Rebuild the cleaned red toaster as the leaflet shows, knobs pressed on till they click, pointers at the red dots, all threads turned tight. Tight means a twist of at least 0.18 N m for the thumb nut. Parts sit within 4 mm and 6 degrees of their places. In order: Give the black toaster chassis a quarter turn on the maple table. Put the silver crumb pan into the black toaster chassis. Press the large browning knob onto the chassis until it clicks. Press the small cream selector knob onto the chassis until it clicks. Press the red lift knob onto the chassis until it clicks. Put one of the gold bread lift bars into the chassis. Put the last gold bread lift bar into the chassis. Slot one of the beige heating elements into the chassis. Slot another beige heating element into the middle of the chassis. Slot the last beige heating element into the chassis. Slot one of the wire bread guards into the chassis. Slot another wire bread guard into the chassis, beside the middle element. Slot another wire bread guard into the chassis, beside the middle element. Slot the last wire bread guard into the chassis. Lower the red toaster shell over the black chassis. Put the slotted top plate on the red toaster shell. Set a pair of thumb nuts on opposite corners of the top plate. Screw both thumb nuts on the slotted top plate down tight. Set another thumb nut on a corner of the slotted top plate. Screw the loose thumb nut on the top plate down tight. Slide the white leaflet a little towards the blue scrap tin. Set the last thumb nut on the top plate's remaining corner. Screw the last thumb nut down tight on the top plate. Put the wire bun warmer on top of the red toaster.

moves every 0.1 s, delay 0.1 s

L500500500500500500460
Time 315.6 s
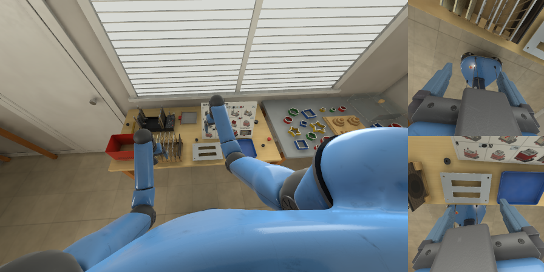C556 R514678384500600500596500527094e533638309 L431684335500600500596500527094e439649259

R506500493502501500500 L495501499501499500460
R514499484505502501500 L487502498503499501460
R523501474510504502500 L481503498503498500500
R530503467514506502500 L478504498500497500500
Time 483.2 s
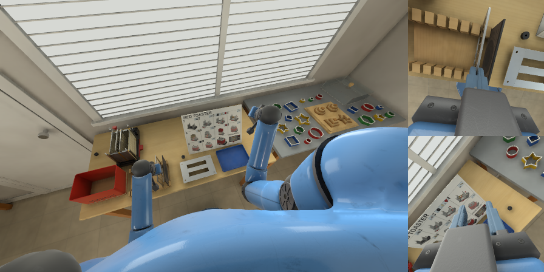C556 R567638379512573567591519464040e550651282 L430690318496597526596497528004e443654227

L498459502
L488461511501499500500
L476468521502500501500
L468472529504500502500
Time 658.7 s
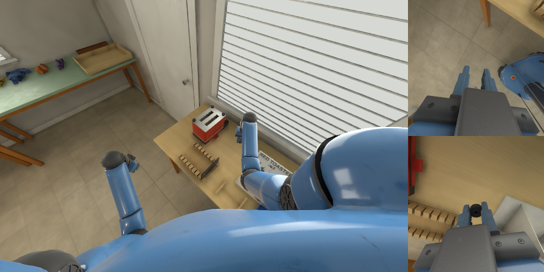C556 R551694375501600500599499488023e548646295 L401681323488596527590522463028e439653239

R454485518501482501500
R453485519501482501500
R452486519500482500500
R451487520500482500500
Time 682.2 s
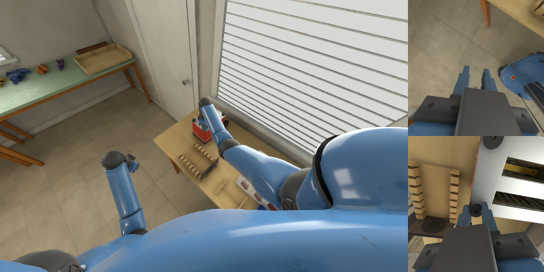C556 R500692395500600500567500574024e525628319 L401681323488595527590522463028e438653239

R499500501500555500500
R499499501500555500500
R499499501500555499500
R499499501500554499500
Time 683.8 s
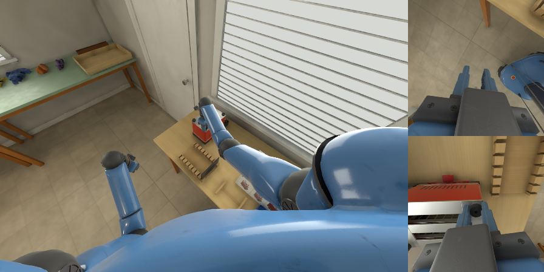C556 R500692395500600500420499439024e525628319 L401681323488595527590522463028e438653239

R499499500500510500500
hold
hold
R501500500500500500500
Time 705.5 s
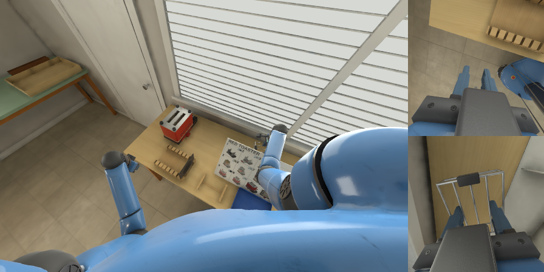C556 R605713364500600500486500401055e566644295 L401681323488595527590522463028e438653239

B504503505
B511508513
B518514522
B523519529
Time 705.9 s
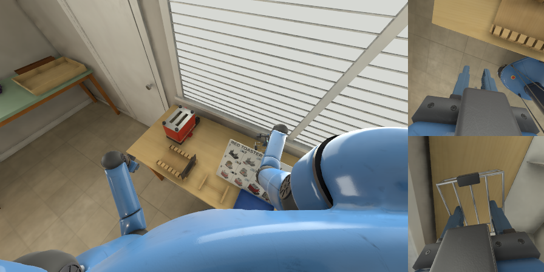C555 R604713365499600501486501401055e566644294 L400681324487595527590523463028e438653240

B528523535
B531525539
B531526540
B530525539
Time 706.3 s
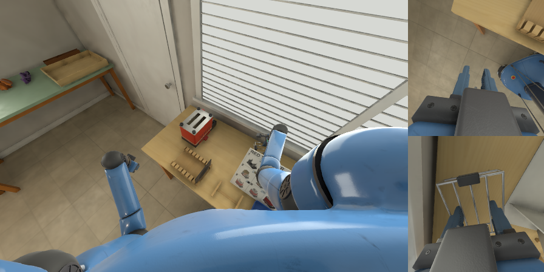C556 R605713364500600500486500401055e567644294 L401682323488596527590522463028e439653238

B528523536
B523519530
B517515523
B511509515
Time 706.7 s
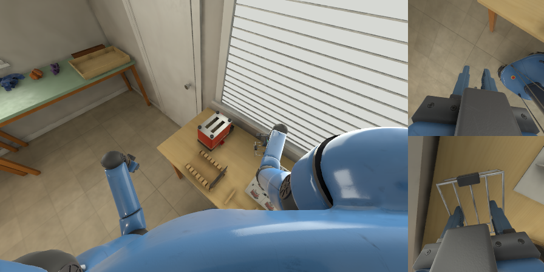C556 R605713364501600500486500401055e567644294 L401682323488596527590521463028e439653238

hold
hold
R502499499 B500500500
R492491503500499500500
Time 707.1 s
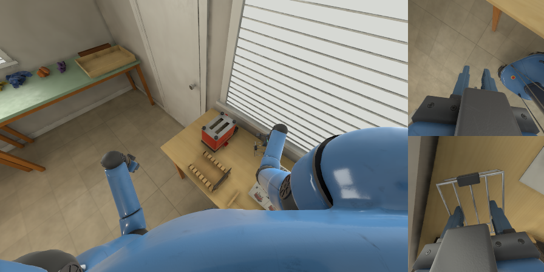C556 R604713365500600500486500401055e565644295 L400681323488595527590522463028e438653239

R480482509500498500500
R470474514500494500500
R463470517500489500500
R462469517500487500500
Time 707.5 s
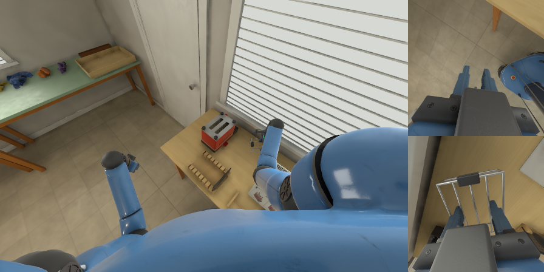C556 R593702370501600501495501400055e562645296 L401681323488596527590522463028e439653239

R463469516499486501500
R463470516499485501500
R461472517500485500500
R459474518500484500500
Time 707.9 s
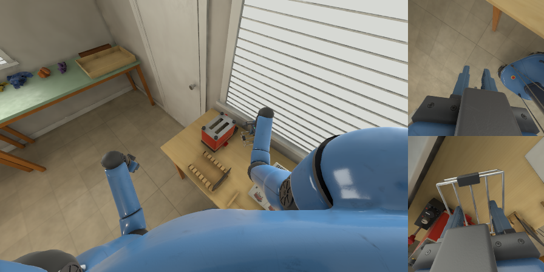C556 R573688379501600500521500402055e556643301 L401681323488595527590522463028e438653239

R459475520500483501500
R458477520500483501500
R458479520500483500500
R458483521500482500500
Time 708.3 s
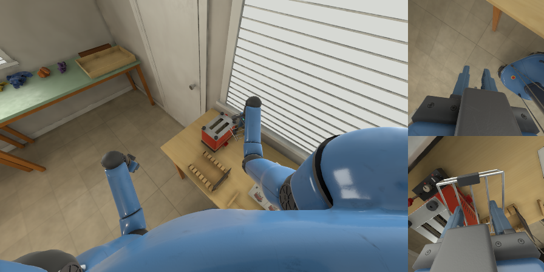C556 R555678388500600500546500411055e550639309 L401681323488596527590522463028e438653239

R458488522500482501500
R457494523500483501500
R457498524500484501500
R460504522500488500500
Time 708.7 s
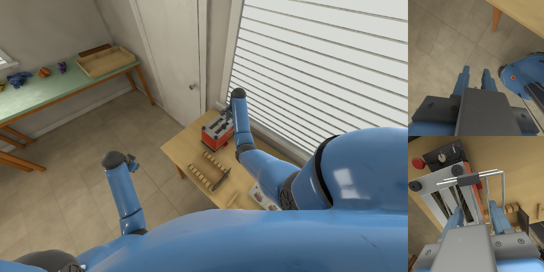C556 R536676398500600499567500426055e543632319 L401681323488595527590522463028e438653239

R467510518501493500500
R477510513
R486508508
R494504504
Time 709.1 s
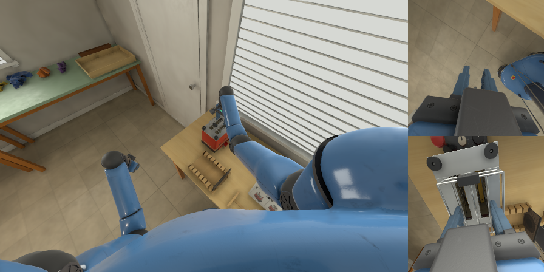C556 R527680403500600500570500429055e538626324 L401681323488596527590522463028e438653239

hold
hold
hold
hold
R499503500500499499500
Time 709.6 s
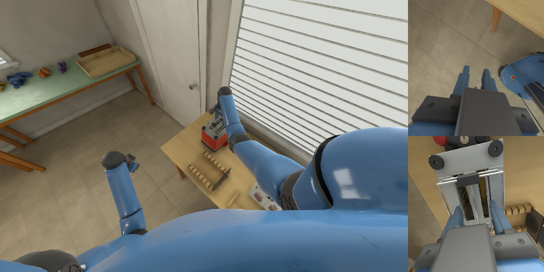C556 R526681404500600500570500429055e537626325 L401681323488595527590522463028e438653239

R498508500
R498510500
R500511500
R500511500
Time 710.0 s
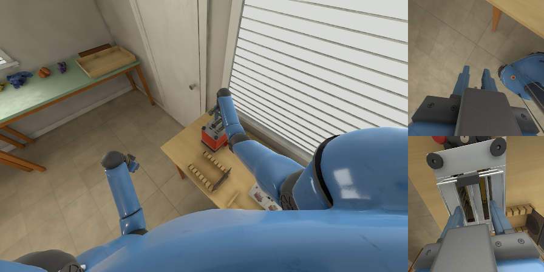C556 R526685404500600500571500429055e537625325 L401681323488595527590522463028e438653239

R500509500
R500505499
R500502499
hold
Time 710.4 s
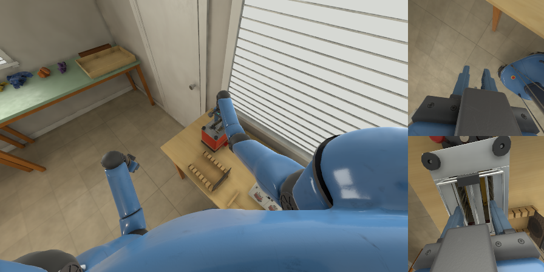C556 R526687404500600500571500429055e537625325 L401681323488595527590522463028e438653239

hold
R500502499500500500511
hold
hold
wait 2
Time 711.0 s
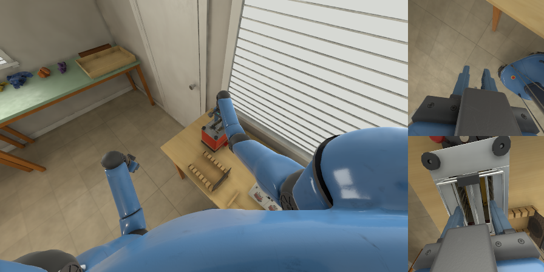C556 R526688404501600500571500429065e537626325 L401681323488595527590522463028e438653239

R500500500
R500494500
R500483500
R500472500
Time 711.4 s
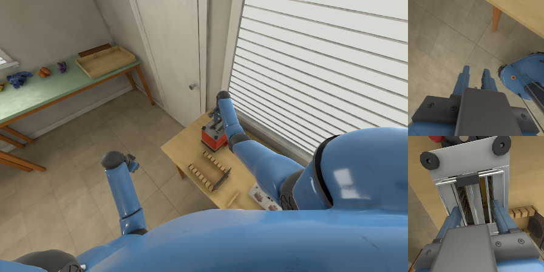C556 R526684404500600500571500429066e537626325 L401681323488596527590522463028e438653239

R500464500
R500462500500500500528
R500465500
R500472499
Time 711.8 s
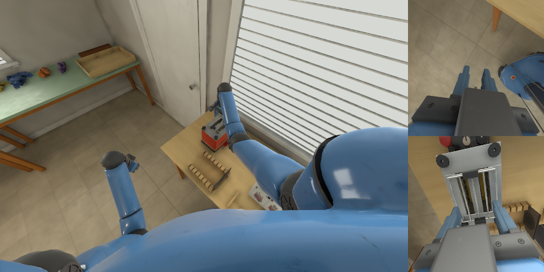C556 R526670404500600501571500429066e537624326 L401681323488595527590522463028e438653239

R500480499
R500488500
hold
hold
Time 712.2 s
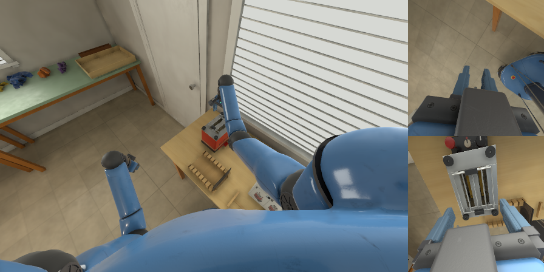C556 R526663404500600500571500429094e536623327 L401681323488595527590522463028e438653239

hold
hold
hold
hold
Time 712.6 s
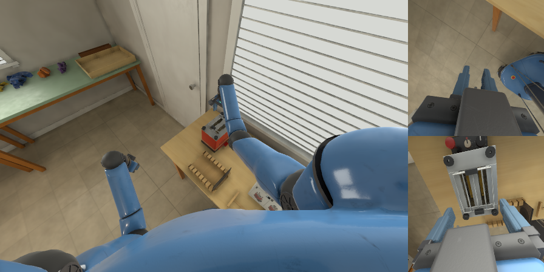C556 R526663404500600500571500429094e536623327 L401681323488595527590522463028e438653239

hold
hold
hold
hold
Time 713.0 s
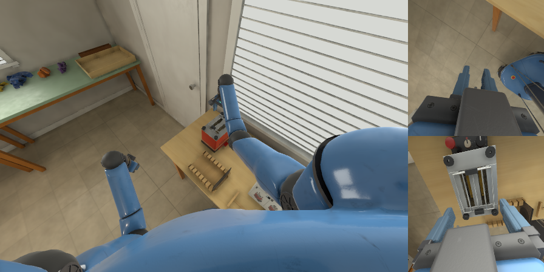C556 R526663404500600500571500429094e536623327 L401681323488595527590522463028e438653239

done
